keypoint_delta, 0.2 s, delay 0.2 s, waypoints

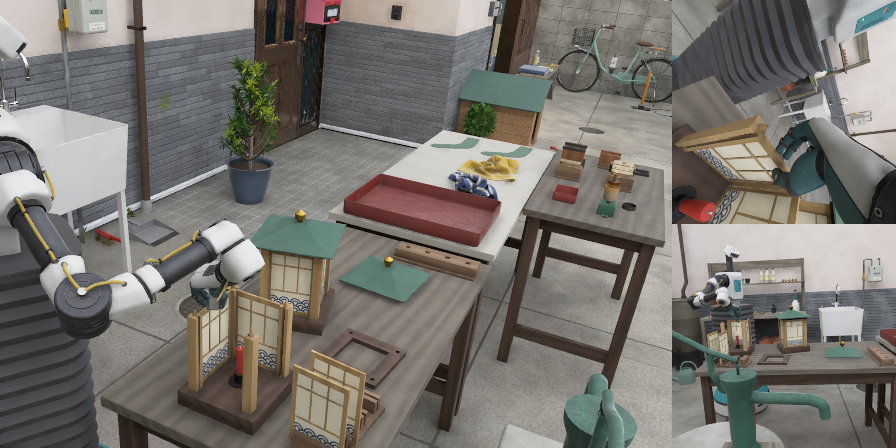R -224 782 1263, 11 89 44, -93 -7 37, 19, tips 15 30 124, 24 64 125, 6 64 125, -10 40 66, -21 39 59. Base. Camera 1758, 3 40 91, 100 -8 0

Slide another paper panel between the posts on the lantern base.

R503477499507500497493499502t500497500i500504500m500504500r500499499l500500500 B500499500
